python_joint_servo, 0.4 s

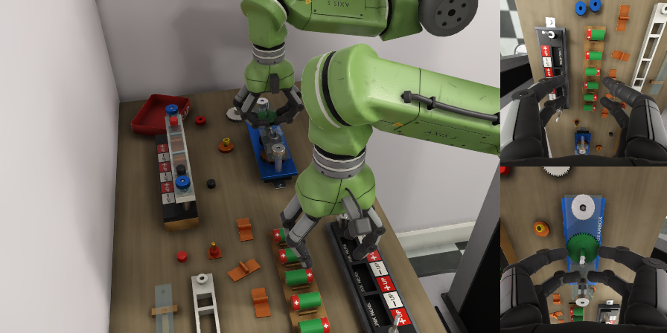R joints 5 -20 40 79 137 125 -50, 424 -224 78, 0 0 -100, -100 -3 0, 38, tips 18 -28 131, 18 26 131, -18 12 125, -18 -12 125. L joints -5 -26 57 79 126 141 -49, 421 166 150, -1 0 -100, 100 1 -1, 56, tips 18 36 147, 18 -36 147, -18 -36 147, -18 36 147. Torso joints 829. Base. Camera 587 585 683, -11 -74 -66, -98 17 -3
right.servo_j([0.079, -0.342, 0.707, 1.383, 2.385, 2.174, -0.872])
right.gripper.move(0.038)
right.move_thumb(0.018, -0.028, 0.131)
right.move_index(0.018, 0.026, 0.131)
right.move_middle(-0.018, 0.012, 0.125)
right.move_ring(-0.018, -0.012, 0.125)
left.servo_j([-0.091, -0.459, 0.991, 1.370, 2.196, 2.453, -0.850])
left.gripper.move(0.056)
left.move_thumb(0.018, 0.036, 0.147)
left.move_index(0.018, -0.036, 0.147)
left.move_middle(-0.018, -0.036, 0.147)
left.move_ring(-0.018, 0.036, 0.147)
torso.move(0.829)
base.move(0.000, 0.000, 0.000)

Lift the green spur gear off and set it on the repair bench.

right.servo_j([0.078, -0.376, 0.789, 1.403, 2.315, 2.286, -0.941])
right.gripper.move(0.022)
right.move_thumb(0.019, -0.013, 0.126)
right.move_index(0.018, 0.006, 0.123)
right.move_middle(-0.018, 0.007, 0.125)
right.move_ring(-0.018, -0.006, 0.124)
left.servo_j([-0.092, -0.460, 0.991, 1.371, 2.195, 2.452, -0.850])
